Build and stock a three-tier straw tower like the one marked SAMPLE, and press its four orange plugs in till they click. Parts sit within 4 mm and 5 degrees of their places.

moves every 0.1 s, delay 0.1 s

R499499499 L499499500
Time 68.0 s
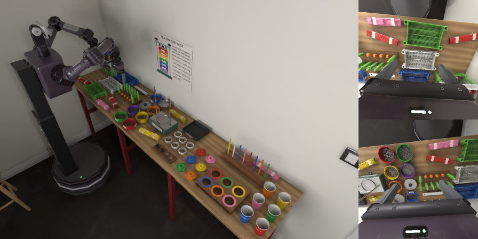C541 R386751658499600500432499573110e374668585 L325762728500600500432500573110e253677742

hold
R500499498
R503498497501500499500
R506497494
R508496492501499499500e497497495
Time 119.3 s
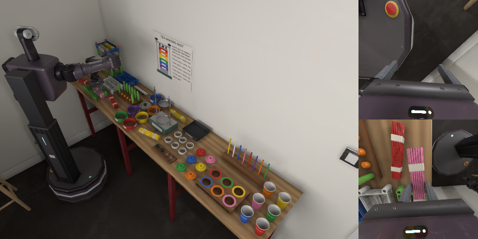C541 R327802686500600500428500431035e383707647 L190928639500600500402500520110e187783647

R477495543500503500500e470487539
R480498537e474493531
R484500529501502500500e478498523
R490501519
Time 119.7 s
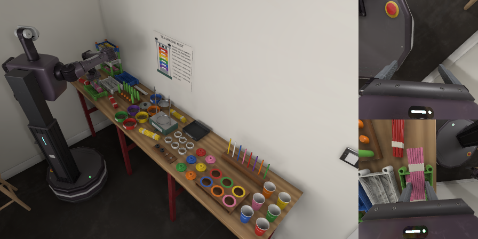C541 R317800705501600499425500434035e371703664 L190928639500600500402500520110e187783646

R495500511
R498500504
hold
hold
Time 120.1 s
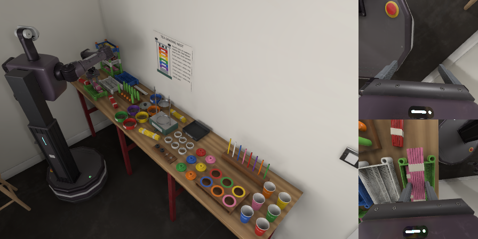C541 R314800711500600500424500435035e367703668 L190928639500600500402500520110e187783647

hold
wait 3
R493505502
R484511506
R476518510
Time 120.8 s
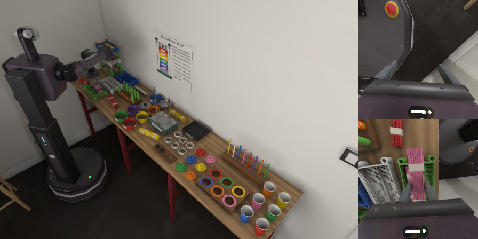C541 R313801711500600500424500435035e366704669 L190928639500600500402500520110e187783647

R473522512
R479523509
R488521504
R494523500
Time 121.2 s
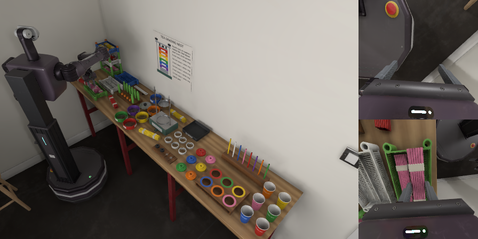C541 R302811716501600500424500435035e356710676 L190928639500600500402500520110e187783647

R497525498
R499520497500500501500e495510503
R500513498
R500505499
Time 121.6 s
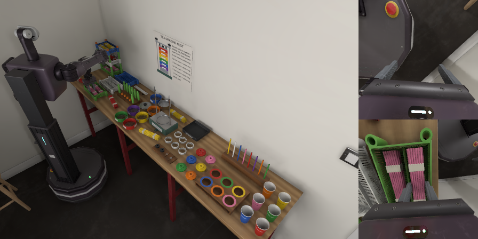C541 R301821716500600500424500435035e353715678 L190928639500600500402500520110e186783647

R500501499
hold
hold
R500499499500500500503
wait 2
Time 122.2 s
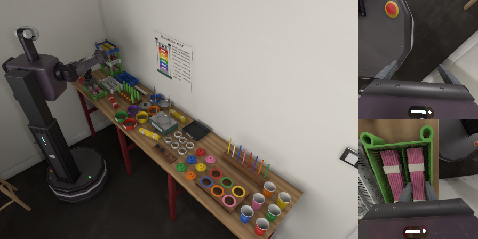C541 R300822716500600500424500435035e353716678 L190928639500600500402500520110e186783647

hold
hold
hold
R501492499
R502483499
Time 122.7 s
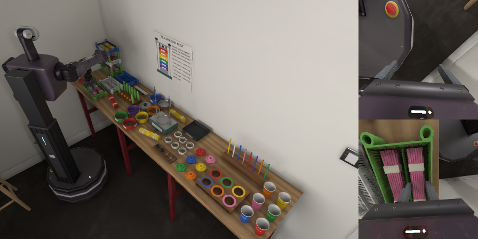C541 R300822716500600500424500435038e353716678 L190928639500600500402500520110e186783647

R507473498
R514467497
R527467496
R539472496500500500496e526480480
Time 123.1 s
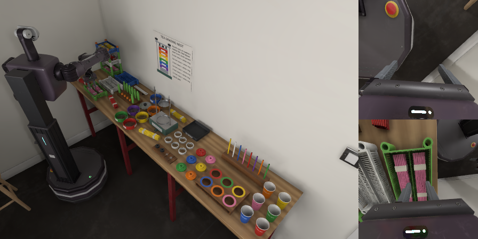C541 R305810715500600500424500435038e357710676 L190928639500600500402500520110e186783647

R546478496500499500500e528483476
R548482495e527487474
R549486494e524491474
R549487495
